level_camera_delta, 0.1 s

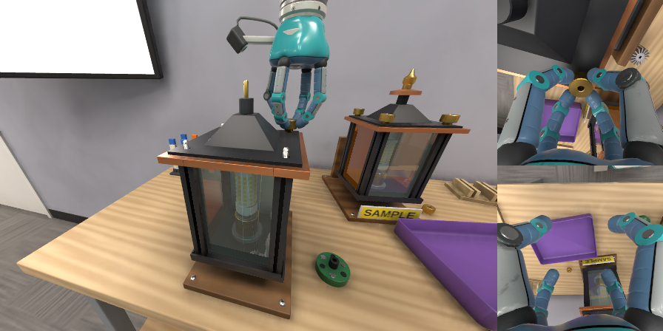R 357 -22 44, 1 100 1, -50 0 86, 78, tips 0 -46 123, 45 0 123, 0 46 123, -46 0 123. L 70 42 283, 0 100 0, -75 0 66, 23, tips 0 20 123, 18 0 124, 0 -16 124, -17 0 124. Base. Head 10 24. Camera 1073, 0 41 91, 100 0 0

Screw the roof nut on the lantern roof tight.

R500500500500500500499t500501500i500500500m500501500r500500500 L499500500500545500481t500481492i477500487m500521487r525500486 B500500500 E500500
